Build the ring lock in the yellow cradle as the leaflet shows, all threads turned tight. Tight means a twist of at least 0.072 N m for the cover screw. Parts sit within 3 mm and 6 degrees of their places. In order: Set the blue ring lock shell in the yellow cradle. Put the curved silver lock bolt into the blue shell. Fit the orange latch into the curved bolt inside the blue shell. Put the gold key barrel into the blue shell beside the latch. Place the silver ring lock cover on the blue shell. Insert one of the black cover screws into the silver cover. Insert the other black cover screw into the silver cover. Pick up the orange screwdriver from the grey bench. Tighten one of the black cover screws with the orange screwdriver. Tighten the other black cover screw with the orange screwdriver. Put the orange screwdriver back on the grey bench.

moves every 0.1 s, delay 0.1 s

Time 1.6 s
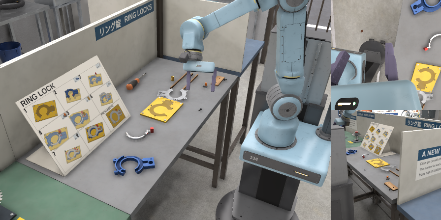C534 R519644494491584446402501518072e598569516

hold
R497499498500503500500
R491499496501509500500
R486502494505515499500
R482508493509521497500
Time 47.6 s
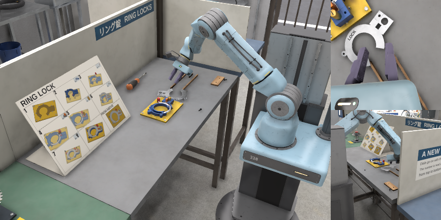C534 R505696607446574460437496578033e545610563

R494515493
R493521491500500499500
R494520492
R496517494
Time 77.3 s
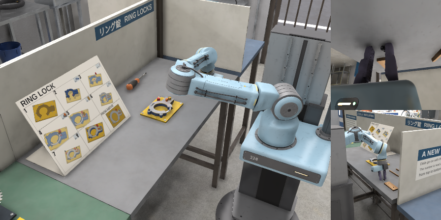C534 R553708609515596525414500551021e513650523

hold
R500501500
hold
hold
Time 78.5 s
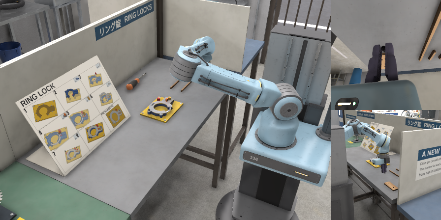C534 R545698605505600508410501544008e518633525

R464491481471489510500e524466533
R464493481472489509500e522476536
R464494482471489508500e519486538
R464495481470488507500
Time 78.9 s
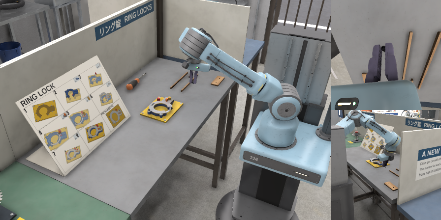C534 R531695598494596472405503530008e527618538

R464497481471489506500
R463499481471489505500
R462501482472489504500
R465503484476491502500
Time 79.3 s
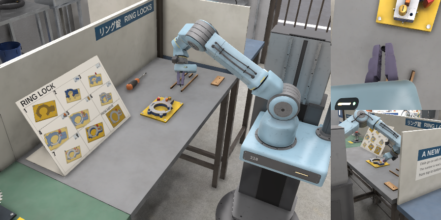C534 R514693589495571429401503510008e534619555

R468505485481494501500
R476507490488496501500
R485507494494498501500
R493505496e500506505
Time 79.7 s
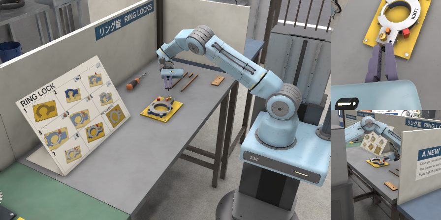C534 R500695583503549413400503498008e535629567

R497503498e502501504
R499501500
hold
R499500499
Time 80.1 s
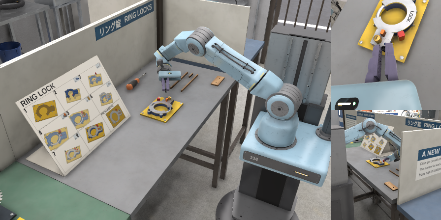C534 R498696582503547412400502498008e535630568

hold
hold
hold
R501503494500502500500
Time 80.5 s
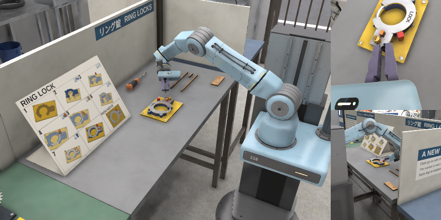C534 R498696582503547412400502498008e535630568

R502505488500503500500
R502507486
R502507491500501499500
R501506495
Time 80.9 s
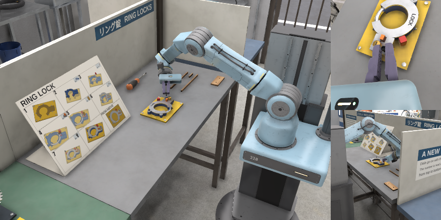C534 R499698577500547412400502501008e533629564

R500504499
R500503500
R500503500
R500503500
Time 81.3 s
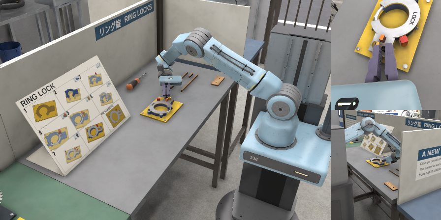C534 R499700577500547412400503501008e532629564

R500503500
R500503500
R500503500
R500502500
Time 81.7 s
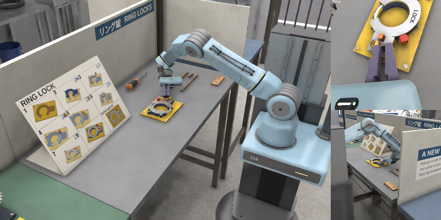C534 R499702577500547412400503501008e532630564

hold
hold
R500500500500501500510
R500500500500501500505
hold
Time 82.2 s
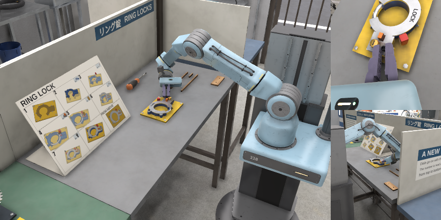C534 R499702577500547412400503502008e532631564

hold
hold
R498500500
R498496500
R499488500
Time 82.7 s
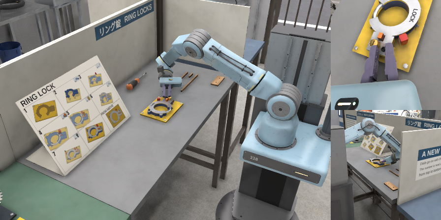C534 R499702577500547412400503502013e532631564

R503481499500496500500
R507478498501489500500
R509479498503481501500
R508483499504475501500
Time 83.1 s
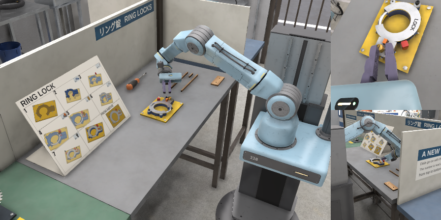C534 R499696576504547412400503497013e534626564

R506487501504472501500
R504490503504471501500
R504493504504470501500
R503495504504470502500
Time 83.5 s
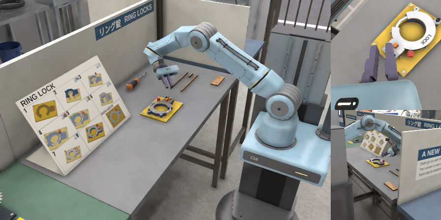C534 R503688577539552424410503456013e537624567

R501497505504470502534
R500497506504470502500e491503488
R498498507503470503500
R498498507503470503500
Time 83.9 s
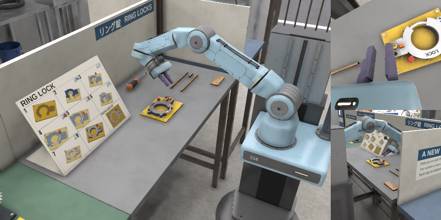C534 R503687578563557447434503425018e535626565

R497499509503470503500
R495500508502470504500
R493501509502470504500
R492501510502470504500
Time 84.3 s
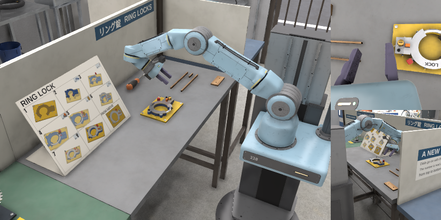C534 R502686582577561482473504404047e532624558

R490501510501470505500
R488501510500470505500e506487495
R487502511500471504500e506488498
R485503512500471504500e507488498
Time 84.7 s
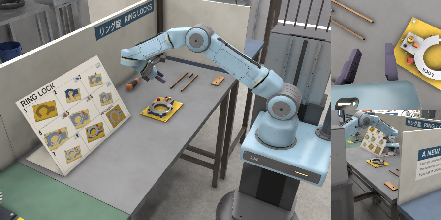C534 R497687586571567521524505403047e532620553

R483504511499470505500
R480505512499470505500
R477506514498470504500
R473508516498470504500
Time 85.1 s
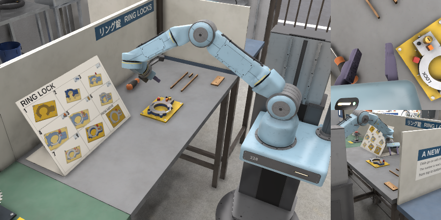C534 R490688592551571548563507423047e535615553

R467510519498472504500e503505512
R461512522497473503500
R460513523498478502500
R465512520499487502500
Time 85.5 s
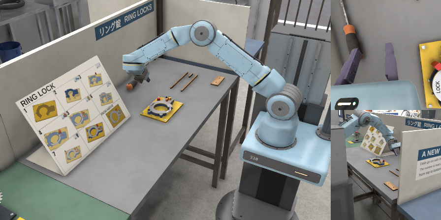C534 R478692598527575560587508451047e535617557

R472510516499493501500
R482508512
R490504507
R495502503500500501500
